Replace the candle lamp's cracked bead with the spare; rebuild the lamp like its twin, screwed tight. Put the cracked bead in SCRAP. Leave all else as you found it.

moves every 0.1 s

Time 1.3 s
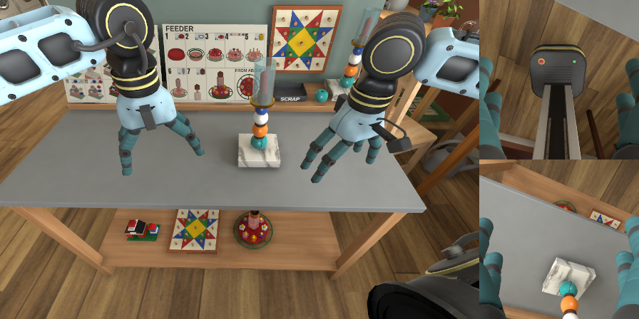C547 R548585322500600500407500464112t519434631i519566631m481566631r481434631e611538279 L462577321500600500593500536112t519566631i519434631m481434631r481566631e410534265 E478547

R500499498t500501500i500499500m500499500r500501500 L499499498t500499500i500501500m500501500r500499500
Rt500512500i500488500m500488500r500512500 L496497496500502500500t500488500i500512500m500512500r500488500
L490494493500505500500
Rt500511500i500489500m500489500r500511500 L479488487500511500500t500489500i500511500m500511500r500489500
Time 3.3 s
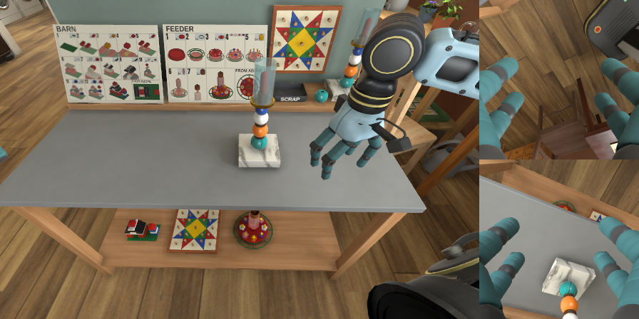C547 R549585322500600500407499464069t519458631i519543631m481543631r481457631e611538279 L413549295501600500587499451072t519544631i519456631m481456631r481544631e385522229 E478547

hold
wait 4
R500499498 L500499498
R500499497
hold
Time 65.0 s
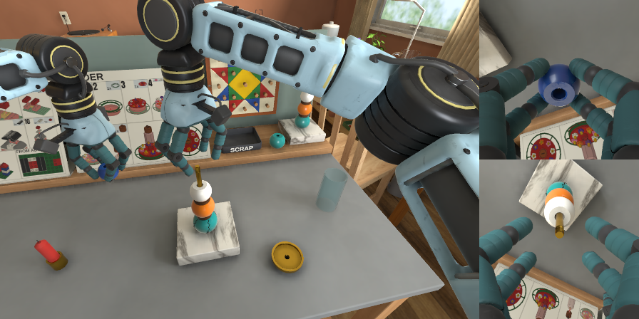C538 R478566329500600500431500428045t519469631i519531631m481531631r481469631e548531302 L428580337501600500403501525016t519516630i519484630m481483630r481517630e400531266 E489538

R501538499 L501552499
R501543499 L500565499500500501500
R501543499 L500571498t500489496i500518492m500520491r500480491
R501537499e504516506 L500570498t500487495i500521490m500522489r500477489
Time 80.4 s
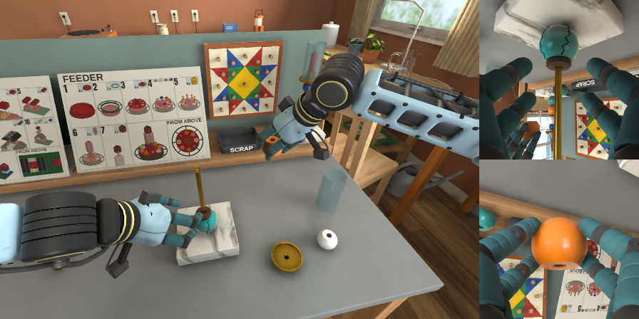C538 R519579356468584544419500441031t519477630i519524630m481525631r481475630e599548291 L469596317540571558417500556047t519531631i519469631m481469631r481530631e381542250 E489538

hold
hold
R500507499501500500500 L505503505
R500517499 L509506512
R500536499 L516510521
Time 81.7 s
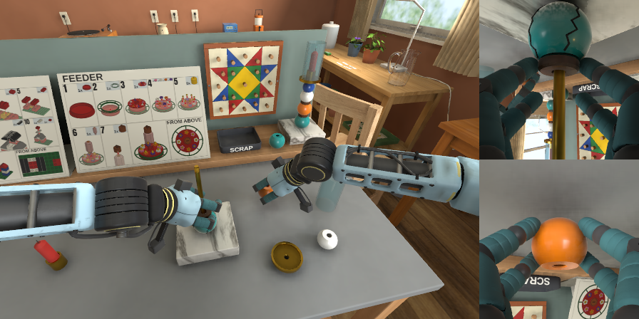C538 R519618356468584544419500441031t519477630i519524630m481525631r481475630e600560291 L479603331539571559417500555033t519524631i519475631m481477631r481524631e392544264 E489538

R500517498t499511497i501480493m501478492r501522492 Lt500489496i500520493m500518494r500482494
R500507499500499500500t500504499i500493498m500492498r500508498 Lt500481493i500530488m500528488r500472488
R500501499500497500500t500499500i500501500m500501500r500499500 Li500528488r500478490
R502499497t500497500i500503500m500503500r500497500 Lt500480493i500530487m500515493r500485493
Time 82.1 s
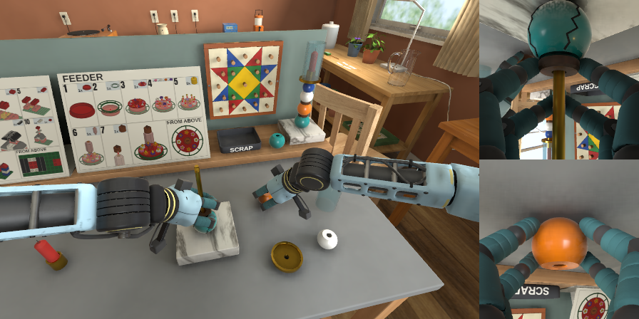C538 R519623356468583545419500441033t519476630i519525630m481526631r481475631e600561291 L479602331538571560416500554030t519523630i519477631m481494625r481506625e392544265 E489538

R504497494t500495500i500504500m500505500r500495500 Lm500511495r500489495
R510492487t500490500i500508500m500508500r500491500 L500497499
R516486479t499490500i500509500 L500492498
R523482471t499494501i500506501m500504501r500495501 L500480498
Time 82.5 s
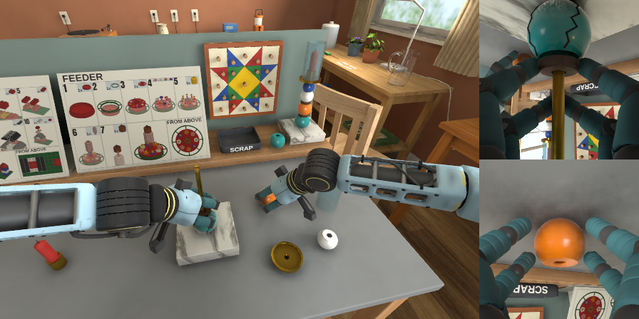C538 R520621354467584544421500439046t519469630i519531630m481532631r481468631e603561288 L479602331538571560416500554029t519522630i519477631m481494625r481506625e392544264 E489538

R528479466501499501500t500496501i500504500m500503500r500497500 L500468499
R534480464502498502500i500502500m500502500r500498500 L500460499e501480493
R539481463503496502500t500499500 L500455499e501477491
R543483463503495503500 L500453499
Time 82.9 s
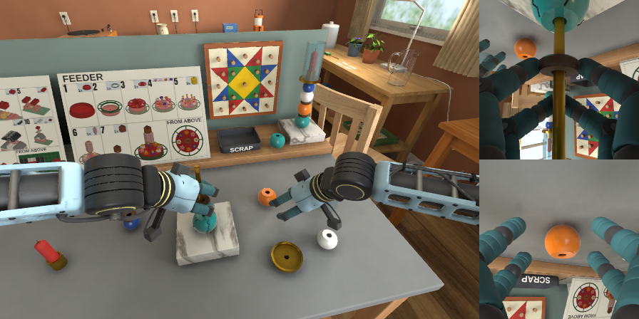C538 R529615344465582545421500438056t519463631i519536631m481536631r481464631e614560275 L479593331538571560416500554029t519522630i519477631m481494625r481506625e392538262 E489538

R546484462504494504500 L499452499
R548484462504493504500 L500452499
R549484463505493504500 L499452499
R547484464505493504500 L500453499
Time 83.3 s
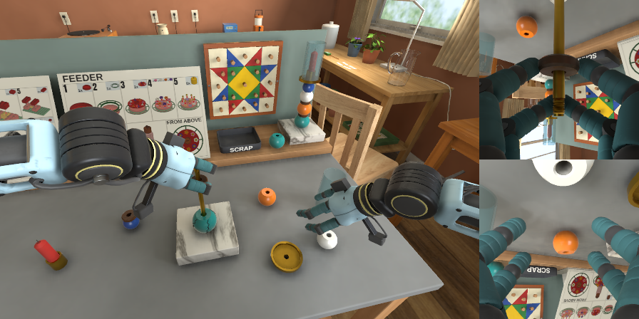C538 R546610331458578546426500433057t519463631i519536631m481537631r481464631e622560251 L479576331538571560416500554029t519522630i519477631m481494625r481506625e392533260 E489538

R543486467504494504500e503505426 L499454499e504484494
R534489474503495503500 L500462499
R524492481502496502500 L500472499
R513495489 L499484499
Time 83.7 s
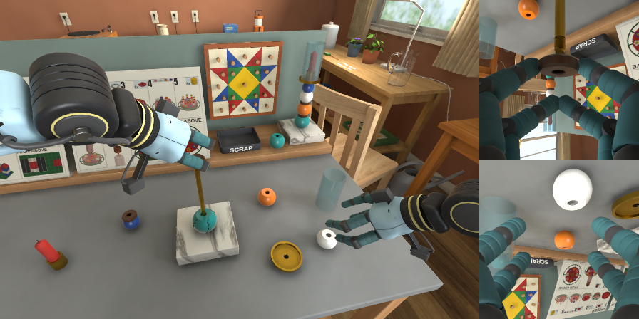C538 R558606323453575547430500429057t519463631i519536631m481537631r481464631e623561231 L479564331538571560416500554029t519522630i519477631m481494625r481506625e393529258 E489538

L499493499500500500500
hold
hold
hold
B500500501
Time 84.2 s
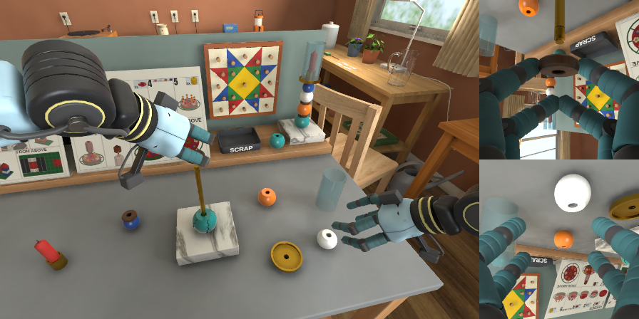C538 R559605321452575546431500428057t519463631i519536631m481537631r481464631e622562228 L479562331538571560416500554029t519522630i519477631m481494625r481506625e393528258 E489538

L499499499 B499500507
B497501520
B496501534
R499499498 B494501548
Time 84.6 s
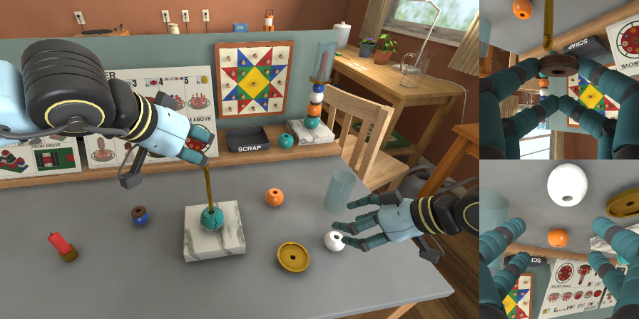C538 R559606321452575546431500428057t519463631i519536631m481537631r481464631e622562228 L479562331538571560416500554029t519522630i519477631m481494625r481506625e393528258 E489538

B493502558
B491502567
B491502572
B490502575
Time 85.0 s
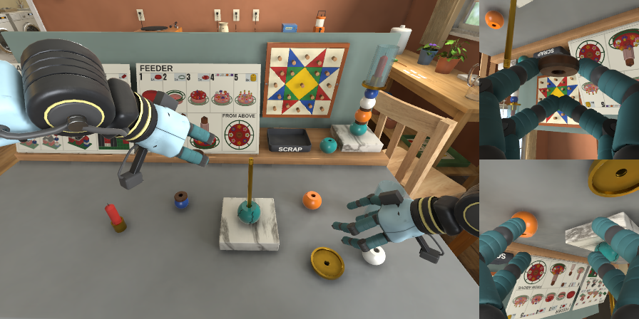C538 R559606321452575546431500428057t519463631i519536631m481537631r481464631e622562228 L479562331538571560416500554029t519522630i519477631m481494625r481506625e393528258 E489538

B490502574
B491502571
B492502565
B493502556
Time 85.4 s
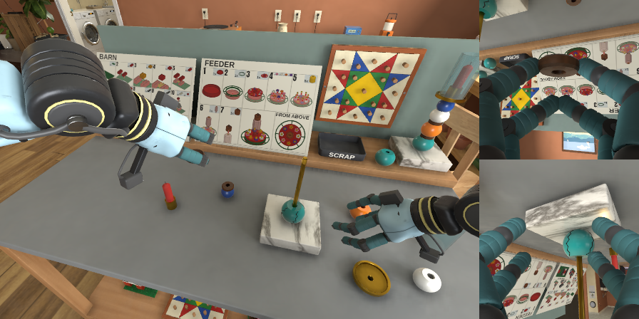C538 R559606321452575546431500428057t519463631i519536631m481537631r481464631e622562231 L479562331538571560416500554029t519522630i519477631m481494625r481506625e392528255 E489538

B494501544
B496501531
B498500517
hold
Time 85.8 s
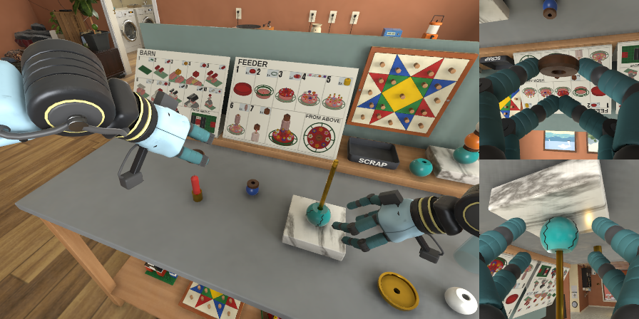C538 R559606321452575546431500428057t519463631i519536631m481537631r481464631e623562229 L479562331538571560416500554029t519522630i519477631m481494625r481506625e393528258 E489538

hold
hold
hold
hold
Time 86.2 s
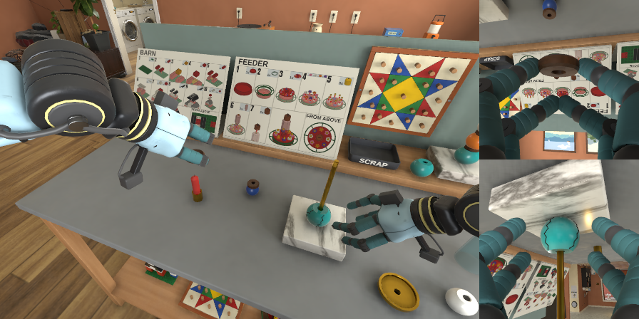C538 R559606321452575546431500428057t519463631i519536631m481537631r481464631e622562228 L479562331538571560416500554029t519522630i519477631m481494625r481506625e393528258 E489538

R494502504
R488506510
R479511517
R473514522
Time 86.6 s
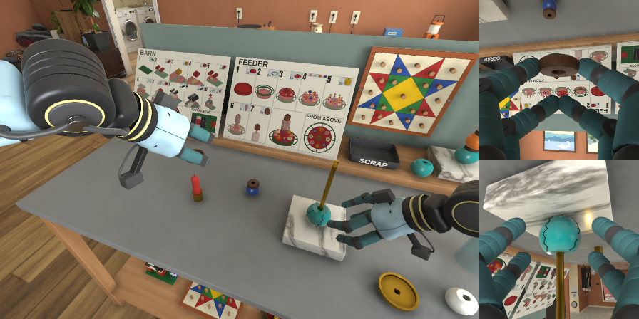C538 R557607323452575546431500428057t519463631i519536631m481537631r481464631e623561234 L479562331538571560416500554029t519522630i519477631m481494625r481506625e393528258 E489538

R472516524
R474515522
R481511516
R488506509t500506500i500494500m500494500r500506500
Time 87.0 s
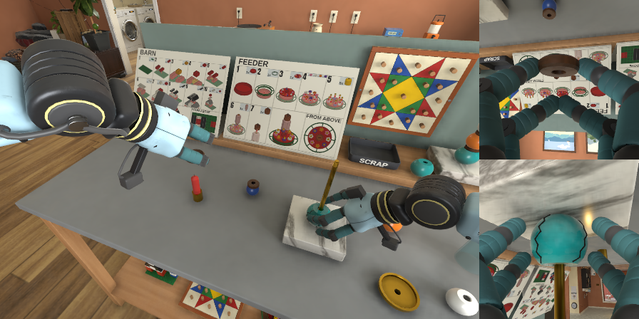C538 R549612331452575546431500428057t519463631i519536631m481537631r481464631e623560247 L479562331538571560416500554029t519522630i519477631m481494625r481506625e393528258 E489538

R495502503501499500500t500502500i500496500m500496500r500504500
R498500500500498500500t500510499i500485498m500485498r500515498
R499499499500497500500t500505500i500495500m500495500r500505500
Rt500505500i500500501m500495500r500499500
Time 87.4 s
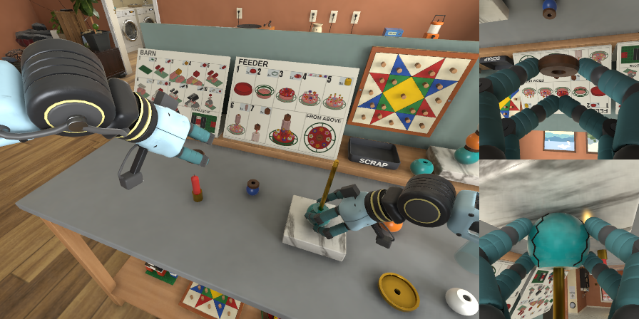C538 R547613332451575545432500427044t519470631i519530630m481529631r481470631e623560249 L479562331538571560416500554029t519522630i519477631m481494625r481506625e393528258 E489538

Rt500506499i500490498m500490498r500511498
Rt500515497i500474493m500475493r500525493
R499496499t500523492i500463484m500464485r500537485
R500490499i500464485
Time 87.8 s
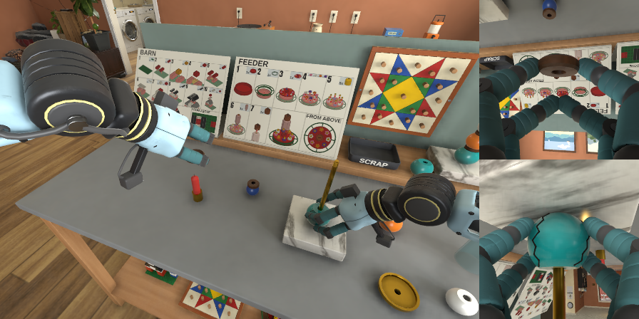C538 R547613332451575545433500426041t519471631i519528631m481528631r481472631e623560249 L479562331538571560416500554029t519522630i519477631m481494625r481506625e393528258 E489538

R500478499
R500466499
R499457499 Li500531487
R499453499
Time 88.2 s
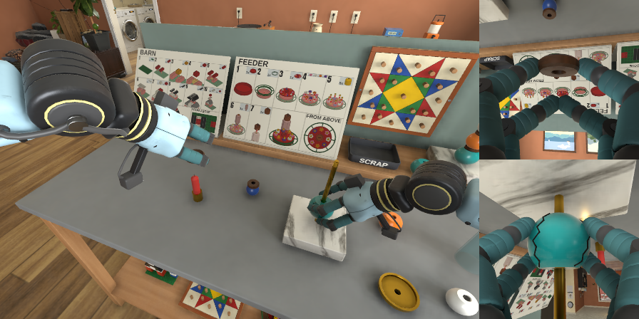C538 R547606332451575545433500426039t519472630i519528631m481527631r481472631e623560248 L479562331538571560416500554029t519522630i519477631m481494625r481506625e393528258 E489538

R499452499
R499452499
R499452499
R499452499
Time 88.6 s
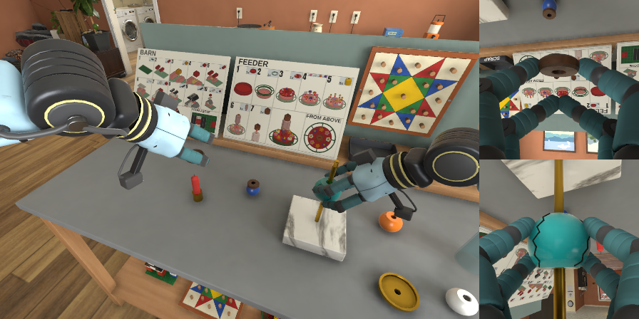C538 R548589332451575545433500426039t519472630i519528631m481527631r481473631e623559249 L479562331538571560416500554029t519522630i519477631m481494625r481506625e393528258 E489538

R499452499
R499452499
R499452498
R499452499
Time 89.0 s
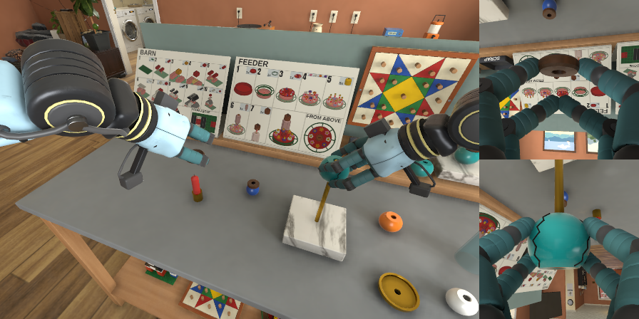C538 R547574332451575545433500426039t519472630i519528631m481527631r481473631e622558253 L479562331538571560416500554029t519522630i519477631m481494625r481506625e393528258 E489538

R500454500
R503457503500502500500
R513466513501508500500
R524475524501514500500
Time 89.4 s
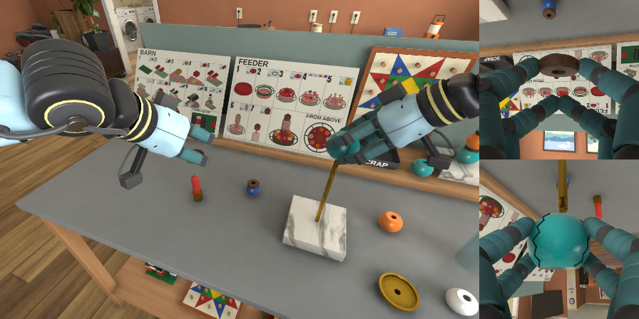C538 R548562333451575545432500427039t519472630i519528631m481527631r481473631e621555258 L479562331538571560416500554029t519522630i519477631m481494625r481506625e393528258 E489538

R535487535501519500500
R542497542500523501500
R547507546500525500500
R548514548500526500500
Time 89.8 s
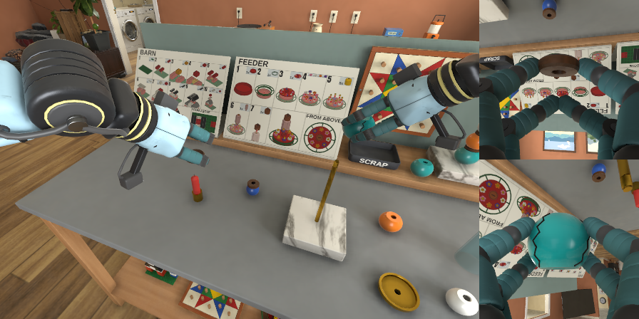C538 R561559346463575555417499444039t519472630i519528631m481527631r481473631e620555261 L479562331538571560416500554029t519522630i519477631m481494625r481506625e393528258 E489538

R548522548501526499500
R547529547501526499500
R547534546501526499500
R546537545501526499500e495501511
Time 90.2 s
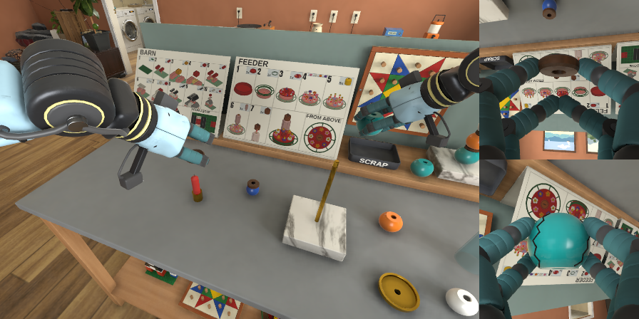C538 R575565360477575562406499466039t519472630i519528631m481527631r481473631e619555263 L479562331538571560416500554029t519522630i519477631m481494625r481506625e393528258 E489538

R545539545501525499500e493500515
R545540545501525499500e491500519
R544540544501525499500e488500524
R545540544501525499500
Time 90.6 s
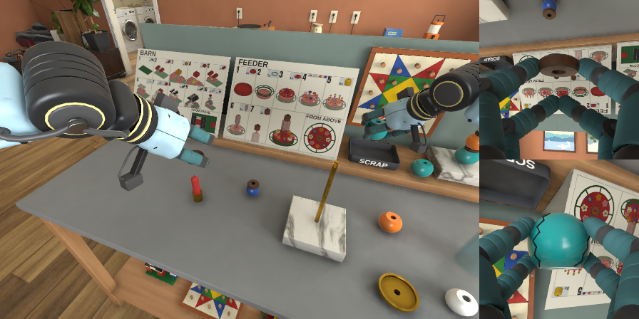C538 R591580377497575566400499496039t519472630i519528631m481527631r481473631e617556269 L479562331538571560416500554029t519522630i519477631m481494625r481506625e393528258 E489538

R545538544501524499500
R543537543501523499500
R537532536501520499500
R529526528501516499500 Lt500481494i500531486
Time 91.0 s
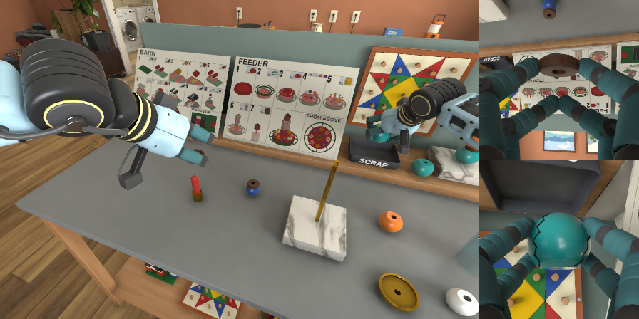C538 R605591390513575565402500520039t519472630i519528631m481527631r481473631e611556279 L479562331538571560416500554029t519522630i519477631m481494625r481506625e393528257 E489538

R519517517501511499500t499520494i501465485m501466485r501534486
R511509510501507499500
hold
hold
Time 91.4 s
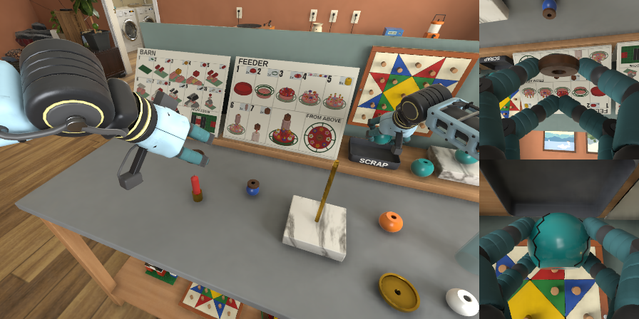C538 R611596395520575564405500530039t519472630i519528631m481527631r481472631e607557283 L479562331538571560416500554029t519522630i519477631m481494625r481506625e393528257 E489538

hold
hold
R500506501
R501515504i501465485m501466485r501534486
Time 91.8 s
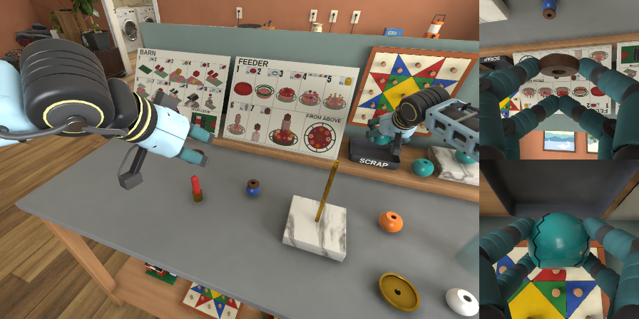C538 R611597396520574564405500530039t519472630i519528631m481527631r481472631e607557284 L479562331538571560416500554029t519522630i519477631m481494625r481506625e393528257 E489538

R503530508i501465485m501466485r501534486
R504540510i501465485m501466485r501534486
R503542507i501465485m501466485r501534486
R501536503i501465485m501466485r501534486
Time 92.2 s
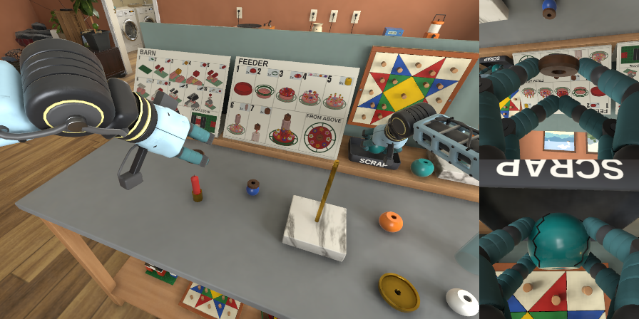C538 R612609399520575563405500531039t519472630i519528631m481527631r481472631e604561287 L479562331538571560416500554029t519522630i519477631m481494625r481506625e393528257 E489538

R500523500i501465485m501466485r501534486
R499512498t499515496i501473490m501473490r501526491
R500504498500498500500t500505499i500490498m500491498r500509498
R500500498500497500500t500499500i500501500m500501500r500499500
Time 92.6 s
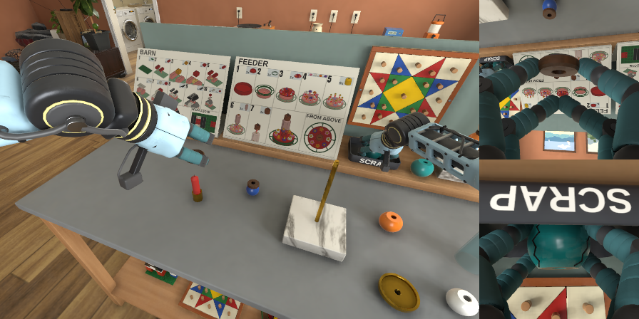C538 R612613399520574564404500530041t519471630i519529631m481528631r481471631e604563287 L479562331538571560416500554029t519522630i519477631m481494625r481506625e393528257 E489538

R499497496t500497500i500503500m500503500r500497500
R498492493t500496500i500505500m500505500r500496500
R495480484t500493500i500507500m500508500r500493500e513490487
R493469474t499493500i500507500r500493500
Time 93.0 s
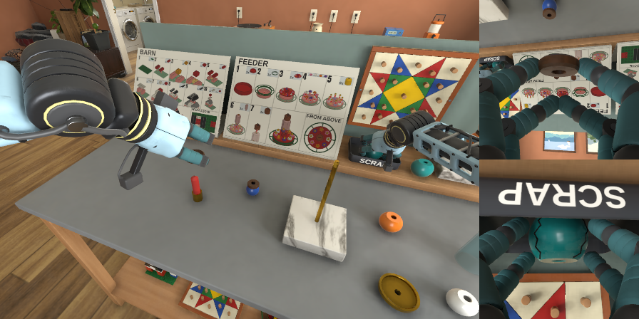C538 R612611396519574564404500528053t519465630i519534631m481534631r481466631e605562285 L479562331538571559416500554029t519522630i519477631m481494625r481506625e393528257 E489538

R497464465t499496501i500504500r500496500
R504467458t500499501i500501500m500502500
R519479453
R533492450500501500500t500501500
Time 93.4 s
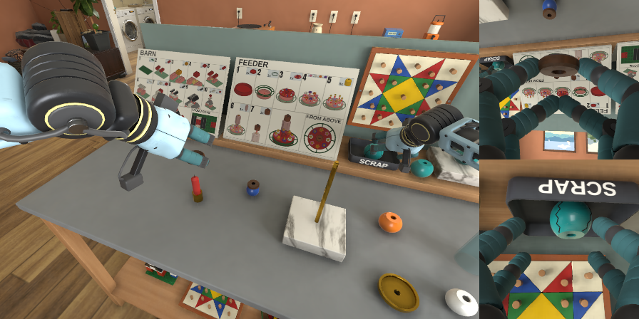C538 R613602386519574565404500528058t519463631i519537631m481537631r481464631e614559274 L479562331538571560416500554029t519522630i519477631m481494625r481506625e393528258 E489538

R545503447
R550508447499502500500
R548509450
R542508457e511503460
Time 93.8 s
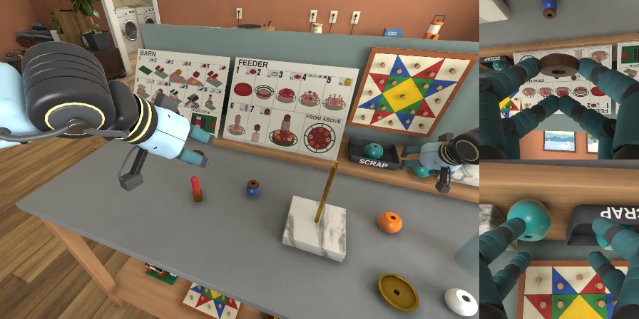C538 R627604370520574564404500530057t519464631i519537631m481537631r481464631e621559258 L479562331538571560416500554029t519522630i519477631m481494625r481506625e393528258 E489538

R529505469500501500500e507503472
R517503481e503503483
Re501501493
R503500496
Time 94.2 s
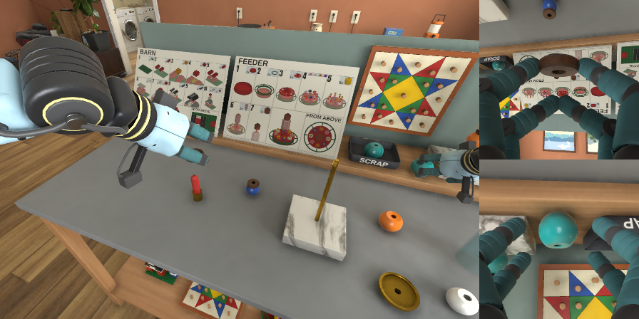C538 R635605362520574564405500530057t519464631i519537631m481537631r481464631e622559250 L479561331538571559416500554029t519522630i519477631m481494625r481506625e393528258 E489538

hold
hold
hold
hold
R501503505
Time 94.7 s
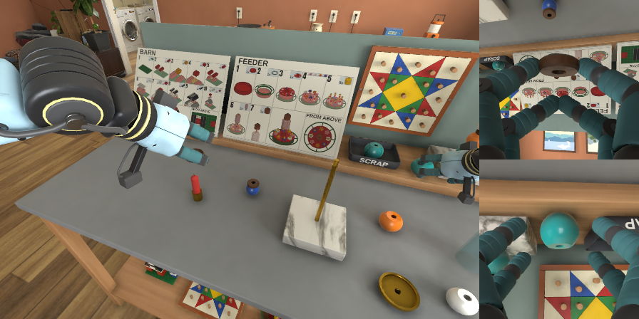C538 R635605362520574564405500530057t519464631i519537631m481537631r481464631e622559250 L479561331538571560416500554029t519522630i519477631m481494625r481506625e393528258 E489538

R503508513
R507514523
R509518531
R510519534
